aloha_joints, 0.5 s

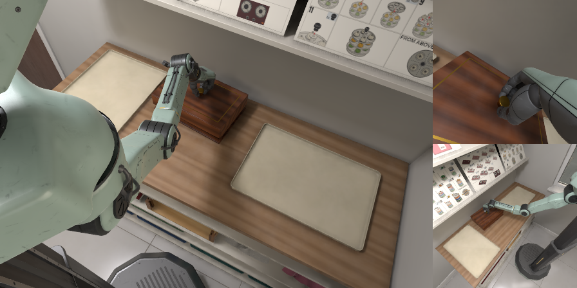R joints -49 40 52 -20 -63 35, 601 524 113, -3 -3 -100, 95 30 -4, 17, tips 20 39 148, 32 77 150, 8 73 150, -14 51 68. Torso joints 820. Base. Camera 124 -249 1075, 34 44 -83, 84 -54 5
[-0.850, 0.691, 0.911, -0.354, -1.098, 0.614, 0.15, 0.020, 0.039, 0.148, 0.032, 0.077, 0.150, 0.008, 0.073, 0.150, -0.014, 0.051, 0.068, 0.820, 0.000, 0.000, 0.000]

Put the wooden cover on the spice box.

[-0.845, 0.648, 0.957, -0.351, -1.077, 0.617, 0.02, 0.022, 0.067, 0.137, 0.029, 0.062, 0.145, 0.007, 0.059, 0.144, -0.014, 0.051, 0.068, 0.820, 0.000, 0.000, 0.000]
